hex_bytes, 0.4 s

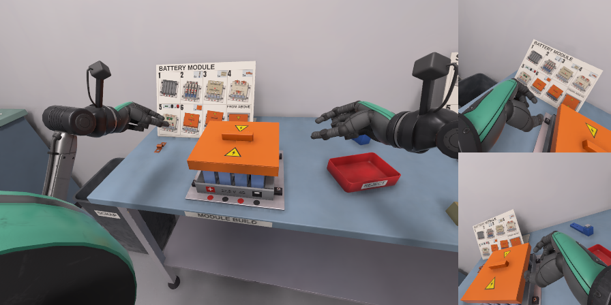R 182 232 380, -78 49 40, 43 -5 90, 29, tips 15 16 125, 15 78 125, 6 44 74, -10 40 66, -21 39 60. L -209 244 494, 71 58 41, 50 0 -86, 15, tips 15 -25 125, 15 -67 125, 6 -44 74, -10 -40 66, -22 -39 59. Base. Head 35 30. Camera 445, -5 60 80, 100 8 0

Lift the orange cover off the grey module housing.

9848F2C339BB6EA782B298008008008008008008008008008008008008008008007ED7EF8028087E880CD7F800800800800800800800800800800800800800800800800800800800800
